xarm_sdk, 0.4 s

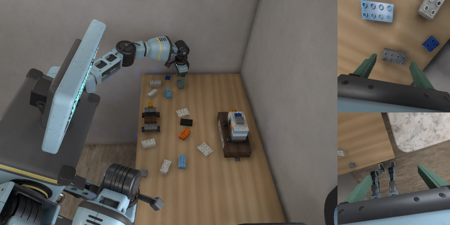R 378 -211 294, 0 0 -100, 0 -100 0, 110. L 500 684 53, 1 -2 -100, -31 95 -2, 79. Base. Camera 502 -498 1066, -4 67 -74, 100 6 0
right.set_servo_cartesian([377.5, -210.8, 294.5, -180.0, 0.0, 0.0])
right.set_gripper_position(850)
left.set_servo_cartesian([499.7, 684.0, 53.1, -178.9, 0.0, -162.0])
left.set_gripper_position(614)
base.move(0.0, 0.0, 0.0)

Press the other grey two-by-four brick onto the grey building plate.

right.set_servo_cartesian([377.1, -210.8, 294.6, -180.0, 0.0, 0.0])
left.set_servo_cartesian([499.5, 683.9, 45.1, -179.0, 0.3, -162.4])
